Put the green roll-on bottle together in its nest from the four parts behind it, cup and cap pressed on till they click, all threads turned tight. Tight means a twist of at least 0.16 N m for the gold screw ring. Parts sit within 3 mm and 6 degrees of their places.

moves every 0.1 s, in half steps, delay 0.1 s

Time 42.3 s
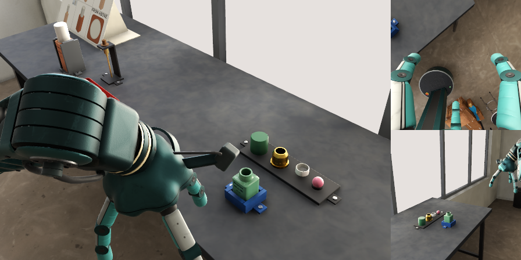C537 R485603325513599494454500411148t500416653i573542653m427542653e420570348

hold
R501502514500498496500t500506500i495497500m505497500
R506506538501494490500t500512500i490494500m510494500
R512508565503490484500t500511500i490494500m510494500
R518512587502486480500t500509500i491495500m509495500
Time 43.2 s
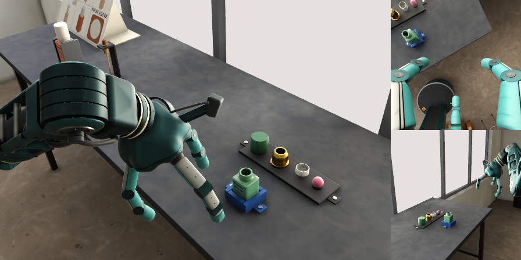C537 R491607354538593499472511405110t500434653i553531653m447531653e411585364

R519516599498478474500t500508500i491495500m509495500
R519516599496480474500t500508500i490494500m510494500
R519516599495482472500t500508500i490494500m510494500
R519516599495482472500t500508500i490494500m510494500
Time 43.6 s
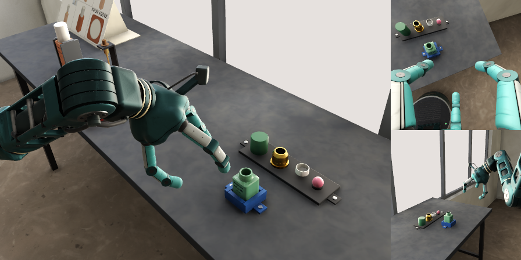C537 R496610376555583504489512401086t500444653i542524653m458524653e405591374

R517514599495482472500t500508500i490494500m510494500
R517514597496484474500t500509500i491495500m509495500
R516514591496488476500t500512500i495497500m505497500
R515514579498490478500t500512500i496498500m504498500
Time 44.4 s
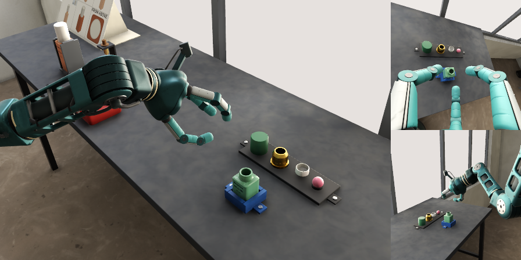C537 R501614404575566510524487404043t500465651i523513650m477513650e400594385

R500500500425434493500t500500501i507504502m493504502
R500500502423432491500i505503501m495503501
R500498502425432491500t500499501
R500498500425432493500
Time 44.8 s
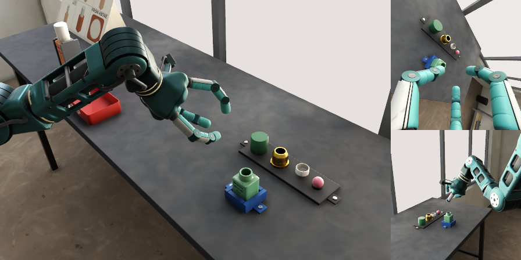C537 R502614404575566510560439449051t500465652i529517652m471517652e408590387

R500498500423432493500
R502500500423432491500
R500500502423434491500
R500500502423434491500
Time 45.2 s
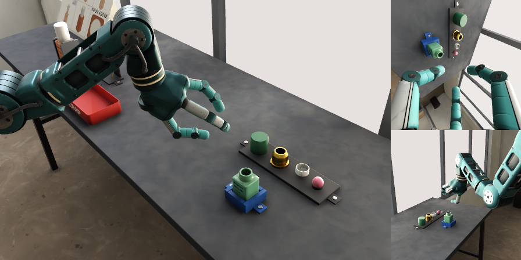C537 R502614404574566510563426523052t500465653i530517652m470517652e410589393

R500500502423432489500
R500500500423432489500
R500498500423432489500
R500500500423432489500
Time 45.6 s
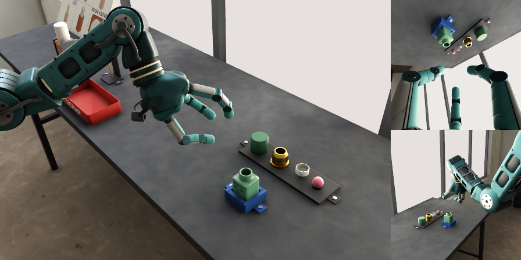C537 R502614404574566510528455585052t500465653i530517652m470517652e405591397

R498500500423434489500
R498500500423432489500
R500500500423432489500
R500502500425432489500
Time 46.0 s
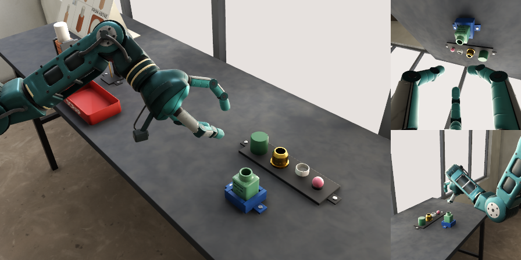C537 R502614404574567510477511597052t500465653i530517652m470517652e395596396

R498500500425432491500
R498500500425432489500
R500500500435442490500
R500500498449456491500
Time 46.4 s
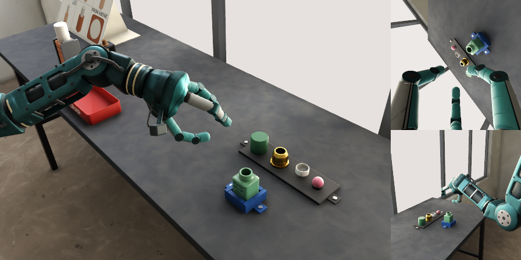C537 R501614404574567509441558556052t500465653i530517652m470517652e386599392

R500498500469472495500
R500500500490488497500
R500500500
R500500500500500500500
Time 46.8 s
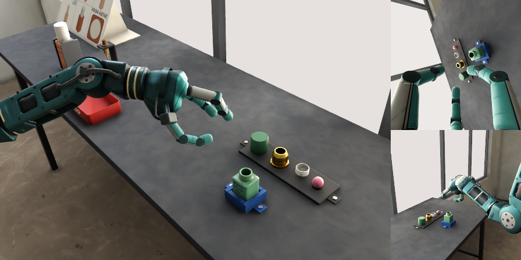C537 R501614404574566510436566539052t500465653i530517652m470517652e384599391

hold
R500500500
B504500500
B515500500
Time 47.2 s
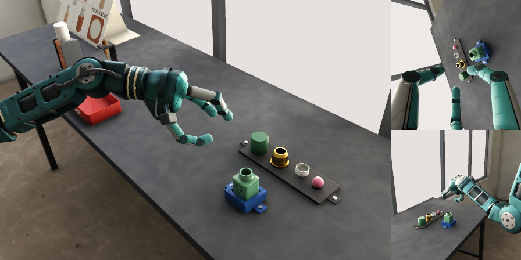C537 R502613404574566509436566539052t500465653i530517652m470517652e385599391

B529500500
B542500500
B552500500
B558500499
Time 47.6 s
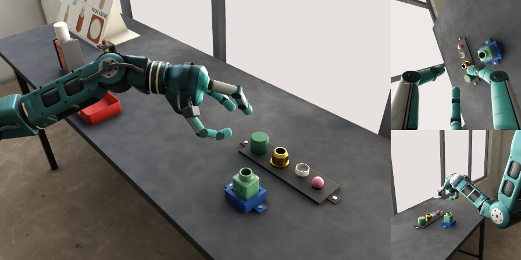C537 R518613410574566510436566539052t500465653i530517652m470517652e400599396

B559500499
B557500500
B550500500
B541500500
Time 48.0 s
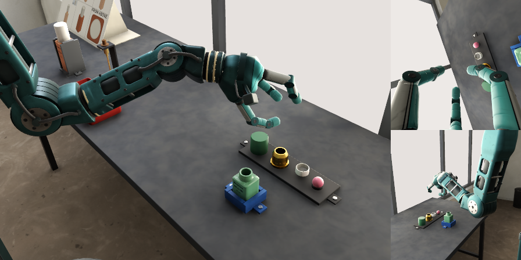C537 R541614418574566509436566540052t500465653i530517652m470517652e424599404

B528500500
B514500500
hold
hold
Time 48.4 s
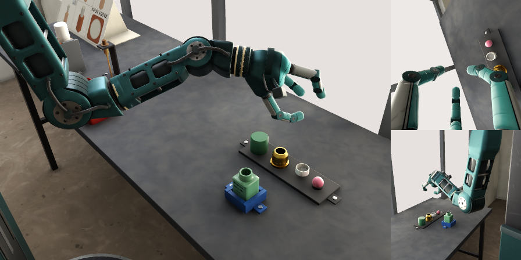C537 R549614420574567509436566540052t500465653i530517652m470517652e431599407

hold
hold
hold
R502504502
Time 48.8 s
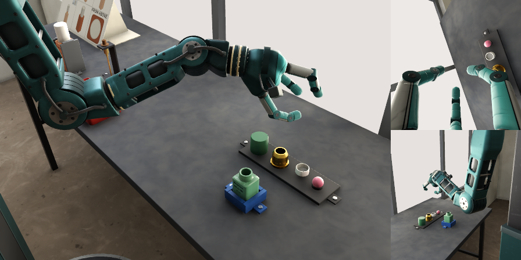C537 R548614420574566509436566540052t500465653i530517652m470517652e431599407

R498512500e500514500
R498528498e500530500
R500542498e500540500
R502546500e500542500
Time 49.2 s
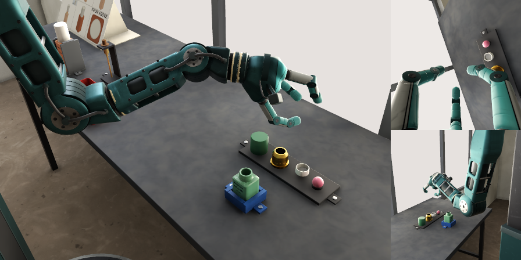C537 R548619420574566509436566540052t500465653i530517652m470517652e431604407

R502544502e500542500
R500532502e500538500
R498512500
hold
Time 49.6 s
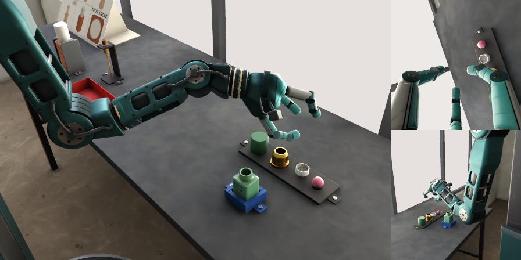C537 R548626420574566509436566540052t500465653i530517652m470517652e431612407

hold
hold
hold
R504502498499500506500
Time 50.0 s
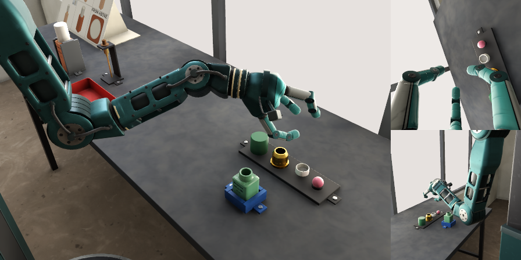C537 R548626420574566509436566540052t500465653i530517652m470517652e431612407

R506504495499500512500
R510516495498500522500
R510528495495500533500
R510532497495500537500
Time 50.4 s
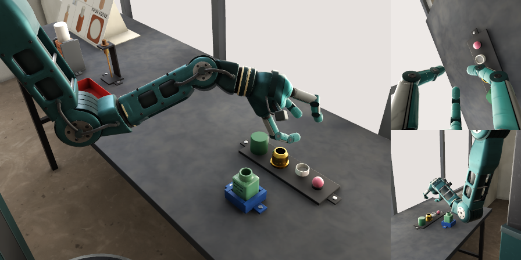C537 R550630419563578508426556538052t500465653i530517652m470517652e438610408

R508532497495500537500
R508530497495500537500
R508528497495500537500
R508528497495500535500
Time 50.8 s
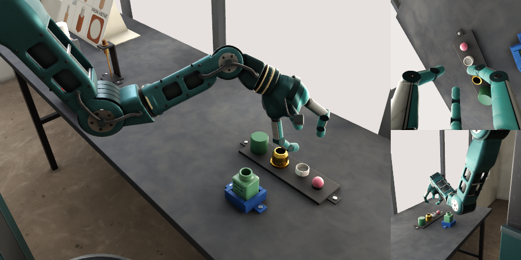C537 R551637418539592505414535537052t500465653i530517652m470517652e450605410

R508530497497500534500
R508532497497500536500
R508530497495500535500
R506528497495500531500
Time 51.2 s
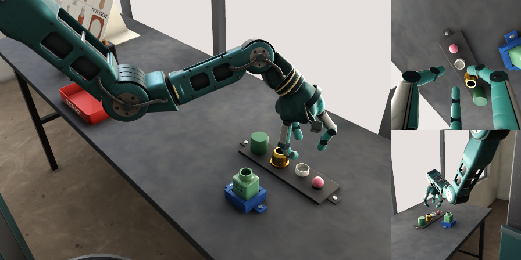C537 R552644418513599502407512536052t500465653i530517652m470517652e463597412

R504526498498500524500
R504522500499500514500
R502518500499500508500
hold
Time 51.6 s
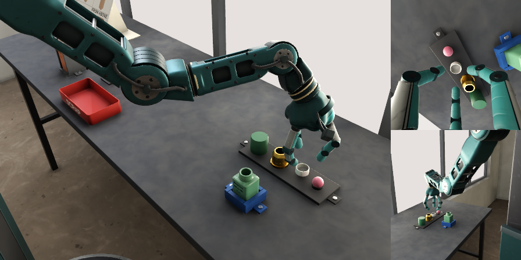C537 R552650417500600500407500536052t500465653i530517652m470517652e470590413

hold
hold
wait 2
R500518500t500505500i496498500m504498500
R502534500
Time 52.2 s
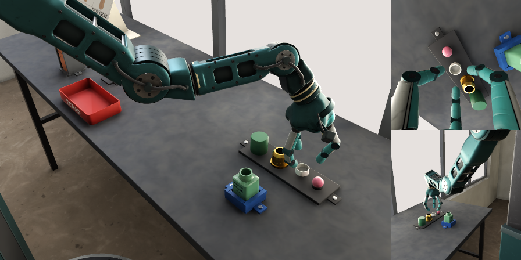C537 R552650417500600500407500536052t500466653i530517652m470517652e471590413

R502538502t500505500i496498500m504498500
R502534500t500505500i496498500m504498500
R500526500t500505500i496498500m504498500
R500518500t500505500i496498500m504498500
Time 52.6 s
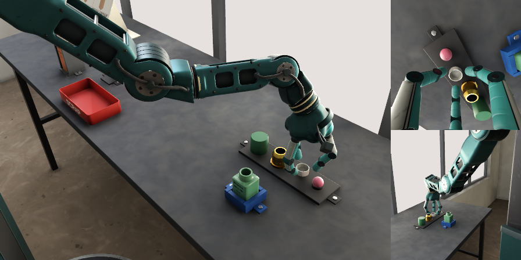C537 R552658417499600500407500536040t500473653i525514652m475515652e472589413

R500510500t500505500i496498500m504498500
R500504500t500505500i496498500m504498500
R500502500t500505500i496498500m504498500
Rt500505500i496498500m504498500
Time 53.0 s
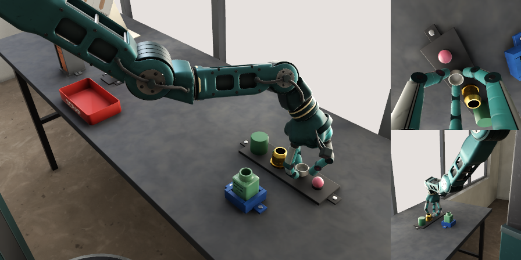C537 R552660417500600500407500536029t500479653i521512652m479512652e472589413

Rt500501499i499499499m501499499
Rt500504497i494497497m506497497
R500500500t500509495i488493494m512493494
R500490500t500518492i478487488m522487488
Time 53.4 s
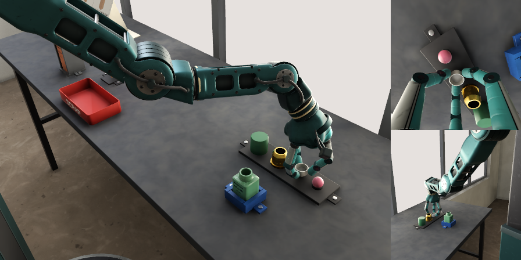C537 R552660417500600500407500536026t500481652i519511652m480511652e472589413

R496478498t500526485i468482477m532482477
R485464493t500527484i467481475m534481475
R473452488
R454446480500502500500t500525485i467481476
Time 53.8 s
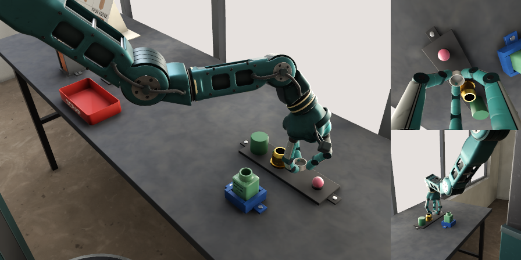C537 R549653416500600500407500536023t500483651i518511651m481511651e467593412

R439446474
R431452470500502502500
R429458466500504502500
R424464465
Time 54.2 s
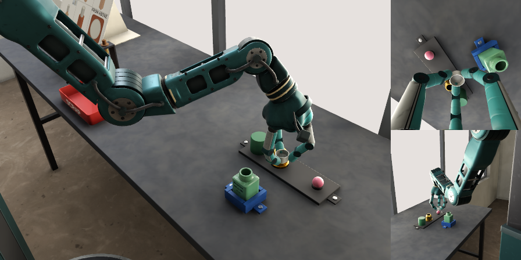C537 R535642410501600500407501538023t500483651i518511651m481511651e455602408

R425470467
R433476472
R446484477
R462492481
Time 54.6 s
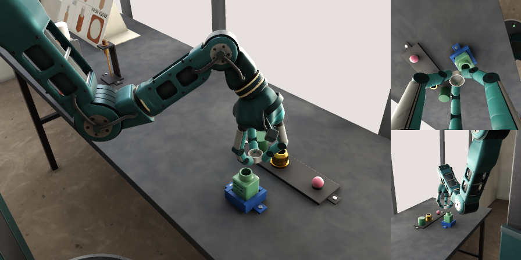C537 R520636403501600500407501538023t500483651i518511651m481511651e444607405

R477498488500502502500
R489500495
hold
R500500500498500502500
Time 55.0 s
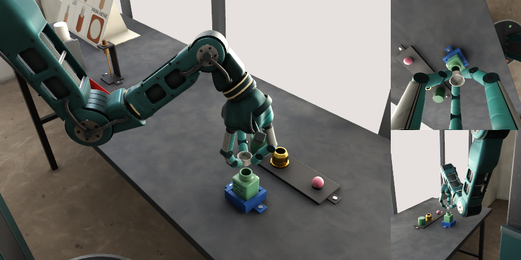C537 R517636402500600500408500539023t500483651i518511651m481511651e442608405

hold
hold
R502510500
R504518500502500502500i466482476m534482475
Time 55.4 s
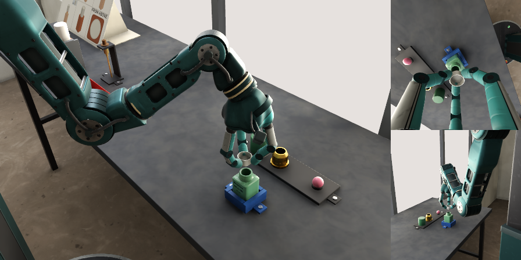C537 R518637402500600499408500539023t500483651i518511651m481511651e442608405

R504524500i466482476m534482475
R504522500i466482476m534482475
R500520500i466482476m534482475
R500514500i466482476m534482475
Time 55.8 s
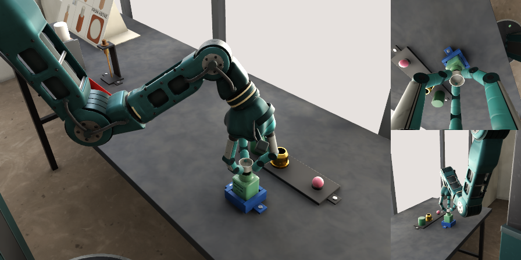C537 R518642402498600500408498539023t500483651i518511651m481511651e442608404

R500512500i466482476m534482475
R500512500i466482476m534482475
R500516500i466482476m534482475
R500520500i466483476m534482475
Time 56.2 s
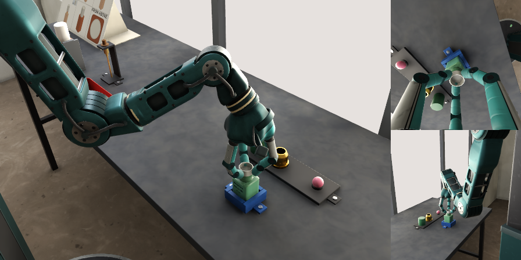C537 R518644402499600500408499539023t500483651i519511651m481511651e441609404

R498524500t500524486i466482475m534482475
R498530500i466482476m534482476
R500532500t500525485m533481477
hold
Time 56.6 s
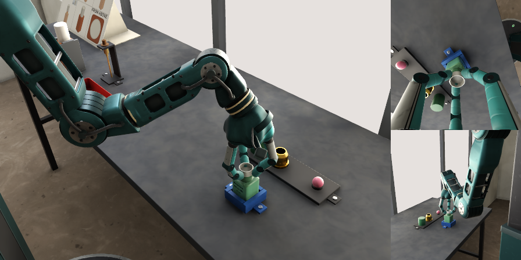C537 R518645402500600500408500539023t500483650i518511651m481511651e440609404

R498520498
R498508500
R498500500
R498492500
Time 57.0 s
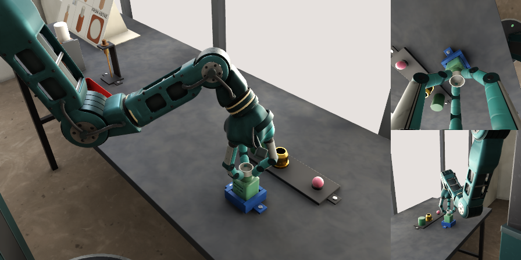C537 R518644402499600501408499539023t500483650i518511651m481511651e441609404

R498488500
R500488500
hold
hold
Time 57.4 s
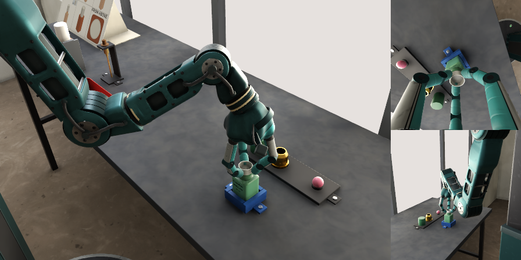C537 R518643402499600500408499539023t500483651i518511651m481511651e441609404

hold
R500506500t500513493i482489490m519489490
R500510500t500501500i499500500m501500500
R500508500t500499500i501500500m499500500
Rt500499500i501501500m499501500
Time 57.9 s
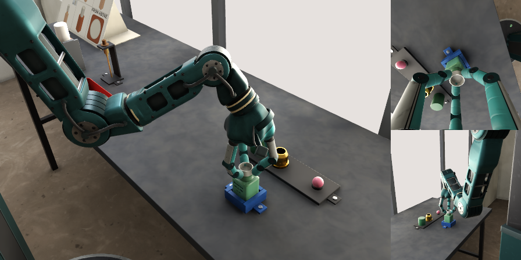C537 R518644402499600500408499539026t500481651i520511652m480511652e441609404

Rt500499499i501501499m499501499
Rt500498499m498501499
Rt500497500i503502500m497502500
Rt500497500
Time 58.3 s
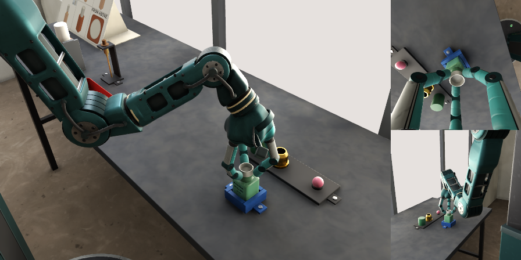C537 R518644402499600500408499539031t500479651i522513651m478513651e441609404

Rt500493501i505503501m495503501
Rt500489501i507504501m493504501
Rt500490501
hold
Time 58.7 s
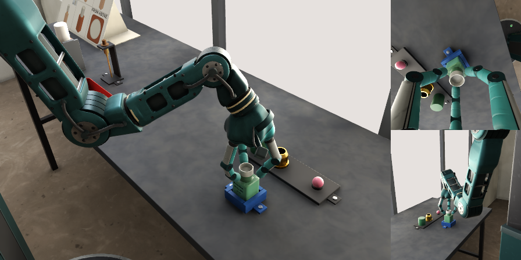C537 R518644402499600500408499539048t500468652i528516652m472516652e441609404

hold
Rt500499500i501501500
R500488500
R502468500
R520448502500498498500
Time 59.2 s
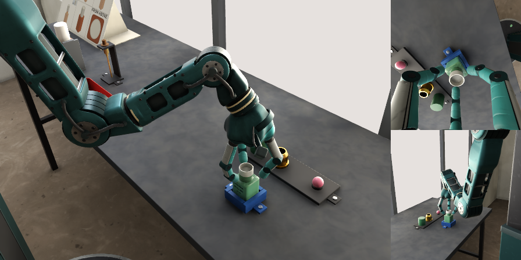C537 R518642402499600500408499539052t500466652i530517652m470517652e442608404

R549438508497498494500
R574454513497494490500
R592490516495490484500
R598524517492490479500
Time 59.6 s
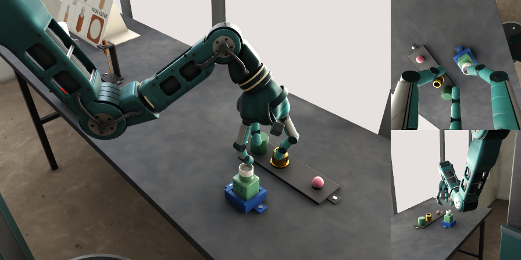C537 R530632404504600499407505535052t500466652i530517652m470517652e453603406

R596544515492490477500
R582552514494490478500
R565550512494492482500
R547542508497494488500
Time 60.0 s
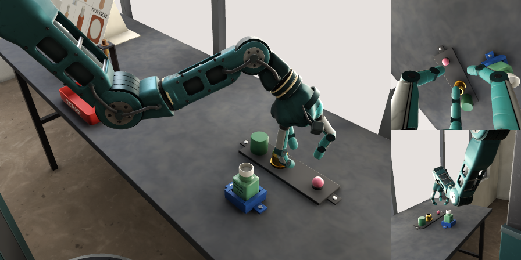C537 R550641407519598494406520528052t500466652i530517652m470517652e459600408

R529532505
R514520503500498496500
hold
hold
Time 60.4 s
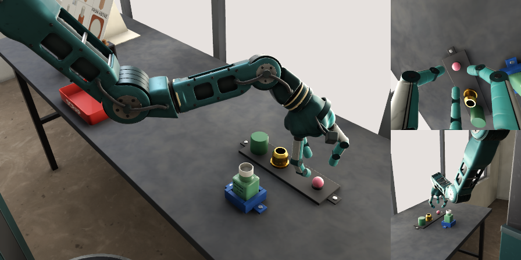C537 R556647408523597494406524525052t500466652i530517652m470517652e461599408

hold
hold
hold
R506526497t500504500i496498500m504498500
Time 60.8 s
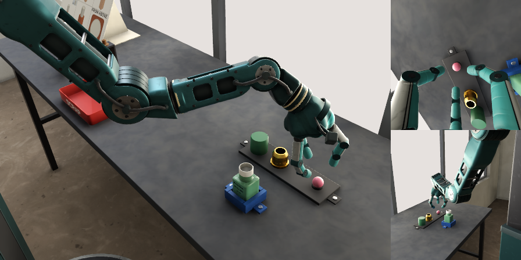C537 R556647408523597494406524525052t500466652i530517652m470517652e460599408

R510552497500502500500
R510558497i496498500m504498500
R510548499t500504500i496498500m504498500
R508534497i496498500m504498500
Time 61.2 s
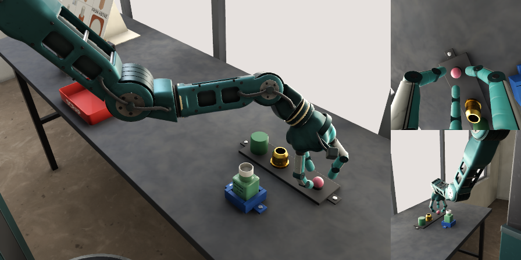C537 R558658407523597493406524526043t500470652i526515652m474515652e463597408

R504520498t500504500i496498500m504498500
R502508500t500504500i496498500m504498500
R500504500i496498500m504498500
Rt500504500i496498500m504498500
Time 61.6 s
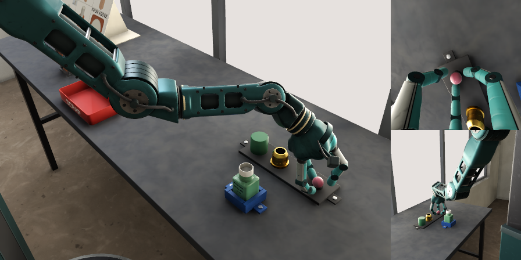C537 R559661407523597493406524526033t500475652i521512652m479512652e465596408

R500502500t500504500i496498500m504498500
Ri496498500m504498500
Rt500504500i496498500m504498500
Rt500504500i496498500m500500501
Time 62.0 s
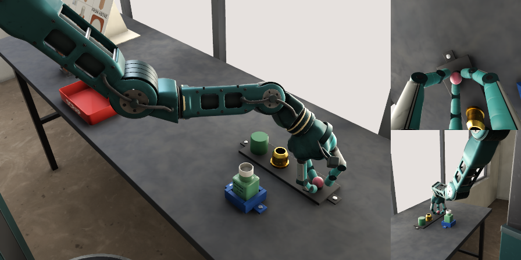C537 R559661407523597493406524526024t500479652i517510652m483510652e465596408

Ri501500500m499500500
Rt500500499i498499499m502499499
Rt500503498i494496497m507496497
Rt500505498i490495496m510494496
hold
Rt500505498
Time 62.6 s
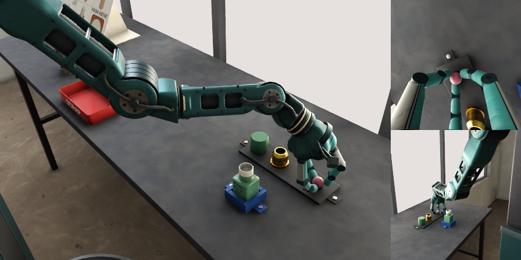C537 R559661407523597493406524526021t500481652i516509652m484509652e465596408

Rt500506498i491495496m509495496
R500496500t500507497i490494495m511494495
R498490500
R490480499
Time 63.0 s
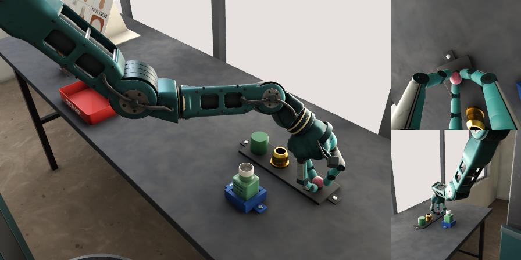C537 R558660407523597493407524526020t500481652i516509652m484509652e464596408

R476470496502502504500
R455458494503504508500
R439448494503506512500
R423442491505508516500
